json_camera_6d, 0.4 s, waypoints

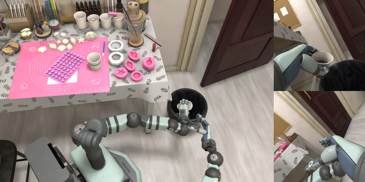R 284 152 1151, -76 -56 33, 63 -53 57, 81, tips 13 -10 103, 18 89 104, 3 90 105, -11 90 102. L 319 96 1474, 34 -18 92, 20 97 12, 49, tips 13 -11 104, 18 -73 106, 3 -71 105, -10 -68 102. Camera 1701, 0 -57 -82
{"right": {"position": [0.284, 0.152, 1.151], "rotation": [0.145, -0.640, -0.754, 0.633, -0.526, 0.568], "gripper": 0.081, "thumb": [0.013, -0.010, 0.103], "index": [0.018, 0.089, 0.104], "middle": [0.003, 0.090, 0.105], "ring": [-0.011, 0.090, 0.102]}, "left": {"position": [0.319, 0.096, 1.474], "rotation": [0.918, -0.142, -0.371, 0.199, 0.972, 0.121], "gripper": 0.049, "thumb": [0.013, -0.011, 0.104], "index": [0.018, -0.073, 0.106], "middle": [0.003, -0.071, 0.105], "ring": [-0.010, -0.068, 0.102]}}

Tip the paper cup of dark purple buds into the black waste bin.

{"right": {"position": [0.284, 0.152, 1.152], "rotation": [0.144, -0.640, -0.755, 0.633, -0.526, 0.568], "gripper": 0.081, "thumb": [0.013, -0.010, 0.103], "index": [0.018, 0.089, 0.104], "middle": [0.003, 0.090, 0.105], "ring": [-0.011, 0.090, 0.102]}, "left": {"position": [0.303, 0.050, 1.492], "rotation": [0.983, 0.061, -0.173, -0.005, 0.952, 0.305], "gripper": 0.034, "thumb": [0.013, -0.015, 0.104], "index": [0.018, -0.071, 0.106], "middle": [0.003, -0.070, 0.105], "ring": [-0.010, -0.069, 0.102]}}
